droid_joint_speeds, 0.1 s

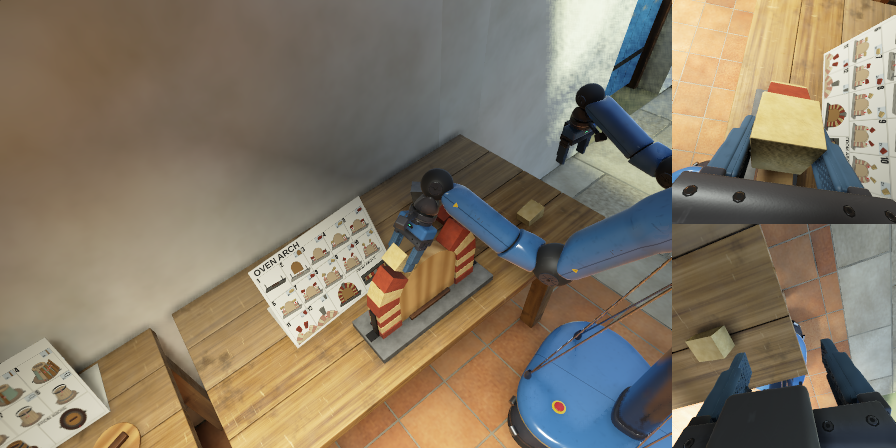R joints 20 5 106 0 -112 0, 437 -345 180, 0 0 -100, -34 -94 0, 78. L joints 9 23 98 -33 -105 -125, 567 413 311, 11 55 -83, 98 -21 0, 59. Torso joints 815. Base. Camera 144 890 1194, 54 -39 -74, -72 -68 -16

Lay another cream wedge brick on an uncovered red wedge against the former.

[0.00, 0.00, 0.00, 0.00, 0.00, 0.00, 0.17, -0.03, -0.07, -0.10, 0.02, 0.14, 0.12, 0.55, 0.000, 0.000, 0.000, 0.00]
